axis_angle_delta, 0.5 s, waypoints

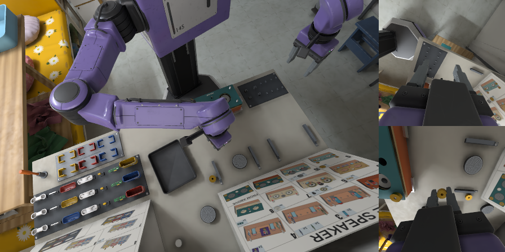R 503 -181 79, 0 0 -100, 100 5 0, 24. L 466 198 142, 0 0 -100, 100 5 0, 63. Base. Camera 643 -291 685, -36 11 -93, 54 83 -11

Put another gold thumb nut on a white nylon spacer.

right position: -2.9 5.9 1.9; rotation: 0.00 0.00 1.00 64.5; gripper: 0.0
left position: 0.0 0.0 0.0
base: 0.0 0.0 0.0
